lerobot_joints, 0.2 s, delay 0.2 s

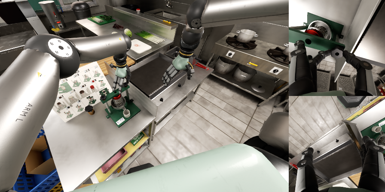R joints -41 138 42 108 -69 29 56, 514 -302 332, 0 0 -100, 0 100 0, 126, tips 0 -75 145, 23 74 147, 0 74 147, -23 74 147. L joints 106 -13 -136 46 -61 44 -73, 663 -15 224, 0 1 -100, 68 -74 -1, 27, tips 0 24 144, 23 -88 141, 0 -20 146, -23 -78 145. Torso joints 855. Base. Camera 132 -20 726, 61 -15 -78, -24 -97 0
{"right_j1.pos": -41.3, "right_j2.pos": 137.9, "right_j3.pos": 41.9, "right_j4.pos": 107.6, "right_j5.pos": -68.8, "right_j6.pos": 28.9, "right_j7.pos": 56.0, "right_grip.pos": 100, "right_thumb_x.pos": 0.0, "right_thumb_y.pos": -75.3, "right_thumb_z.pos": 145.1, "right_index_x.pos": 23.0, "right_index_y.pos": 73.6, "right_index_z.pos": 146.7, "right_middle_x.pos": 0.0, "right_middle_y.pos": 73.6, "right_middle_z.pos": 146.7, "right_ring_x.pos": -23.0, "right_ring_y.pos": 73.6, "right_ring_z.pos": 146.7, "left_j1.pos": 106.0, "left_j2.pos": -13.3, "left_j3.pos": -135.9, "left_j4.pos": 46.3, "left_j5.pos": -61.3, "left_j6.pos": 44.2, "left_j7.pos": -72.7, "left_grip.pos": 21, "left_thumb_x.pos": 0.0, "left_thumb_y.pos": 23.9, "left_thumb_z.pos": 144.1, "left_index_x.pos": 23.0, "left_index_y.pos": -87.6, "left_index_z.pos": 141.0, "left_middle_x.pos": 0.0, "left_middle_y.pos": -20.5, "left_middle_z.pos": 145.7, "left_ring_x.pos": -23.0, "left_ring_y.pos": -77.8, "left_ring_z.pos": 145.0, "t1.pos": 855.2, "forward.pos": 0.0, "left.pos": 0.0, "turn_left.pos": 0.0}

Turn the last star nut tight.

{"right_j1.pos": -41.2, "right_j2.pos": 137.9, "right_j3.pos": 41.9, "right_j4.pos": 107.6, "right_j5.pos": -68.8, "right_j6.pos": 28.9, "right_j7.pos": 56.1, "right_grip.pos": 100, "right_thumb_x.pos": 0.0, "right_thumb_y.pos": -75.3, "right_thumb_z.pos": 145.1, "right_index_x.pos": 23.0, "right_index_y.pos": 73.6, "right_index_z.pos": 146.8, "right_middle_x.pos": 0.0, "right_middle_y.pos": 73.6, "right_middle_z.pos": 146.8, "right_ring_x.pos": -23.0, "right_ring_y.pos": 73.6, "right_ring_z.pos": 146.8, "left_j1.pos": 106.4, "left_j2.pos": -13.6, "left_j3.pos": -137.2, "left_j4.pos": 46.5, "left_j5.pos": -60.0, "left_j6.pos": 45.6, "left_j7.pos": -118.7, "left_grip.pos": 9, "left_thumb_x.pos": 0.0, "left_thumb_y.pos": 0.1, "left_thumb_z.pos": 134.1, "left_index_x.pos": 23.0, "left_index_y.pos": -87.8, "left_index_z.pos": 141.1, "left_middle_x.pos": 0.0, "left_middle_y.pos": 14.4, "left_middle_z.pos": 127.6, "left_ring_x.pos": -23.0, "left_ring_y.pos": -77.7, "left_ring_z.pos": 145.1, "t1.pos": 855.0, "forward.pos": -0.2, "left.pos": -0.1, "turn_left.pos": 0.0}
